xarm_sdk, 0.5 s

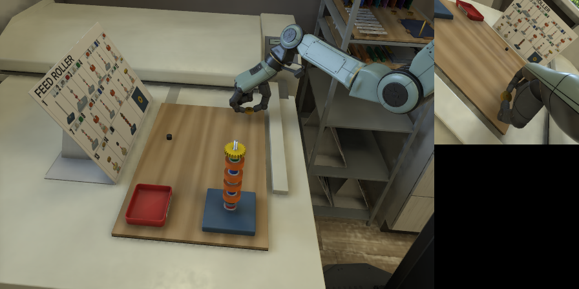R 483 -389 37, 0 0 -100, 100 10 0, 13, tips 22 34 129, 24 77 131, 8 54 77, -13 50 69. Base. Camera 660 532 663, -7 -77 -64, -100 6 3
arm.set_servo_cartesian([483.5, -389.1, 37.3, -180.0, 0.0, 95.5])
arm.set_gripper_position(93)
arm.move_thumb(22.5, 33.6, 128.9)
arm.move_index(23.5, 77.0, 130.8)
arm.move_middle(8.3, 53.7, 76.8)
arm.move_ring(-13.3, 50.3, 68.9)
base.move(0.0, 0.0, 0.0)

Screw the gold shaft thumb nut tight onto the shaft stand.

arm.set_servo_cartesian([509.8, -288.2, 101.5, -180.0, 0.1, 104.1])
arm.set_gripper_position(0)
arm.move_thumb(22.5, 37.8, 127.1)
arm.move_index(24.5, 70.9, 128.7)
arm.move_middle(8.3, 53.8, 76.4)
arm.move_ring(-14.3, 51.3, 66.9)
